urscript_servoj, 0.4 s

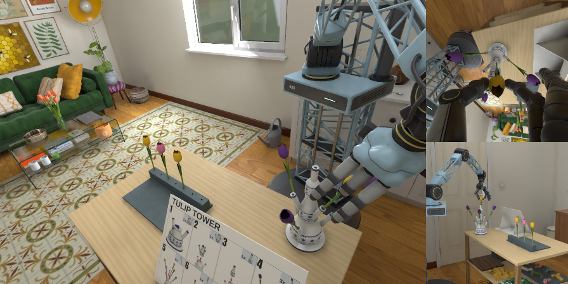R joints -43 45 12 76 -19 82 56, 552 504 368, -8 -39 -92, 99 3 -10, 29, tips 0 -27 175, 30 94 176, 0 25 178, -30 95 177. Torso joints 571. Base. Camera 998 709 776, -37 -76 -54, -86 50 -11
servoj([-0.7434, 0.7824, 0.2141, 1.3281, -0.3253, 1.4322, 0.9827])
rq_move(207)
set_thumb([0.000, -0.027, 0.175])
set_index([0.030, 0.094, 0.176])
set_middle([0.000, 0.025, 0.178])
set_ring([-0.030, 0.095, 0.177])
set_torso([0.571])
set_base([0.000, 0.000, 0.0000])

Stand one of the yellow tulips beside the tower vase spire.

servoj([-0.7410, 0.7821, 0.2124, 1.3452, -0.3264, 1.4151, 0.9847])
rq_move(232)
set_thumb([0.000, -0.013, 0.171])
set_index([0.030, 0.095, 0.176])
set_middle([0.000, 0.002, 0.169])
